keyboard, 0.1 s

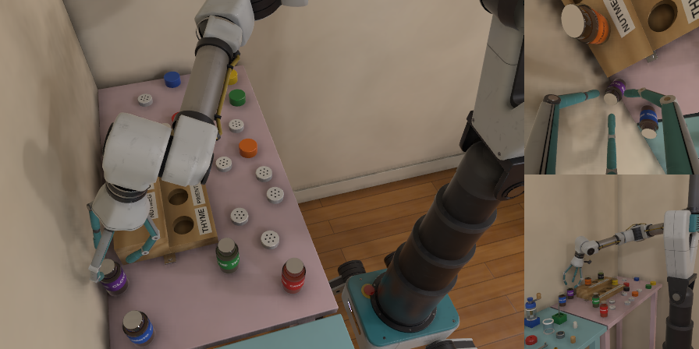R -274 687 349, -36 93 -9, 67 19 -72, 55, tips 0 -34 200, 29 17 199, -29 17 200. Base. Camera 796, 0 79 62, 100 0 0

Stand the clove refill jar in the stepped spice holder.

> a2 f9 s1 x1
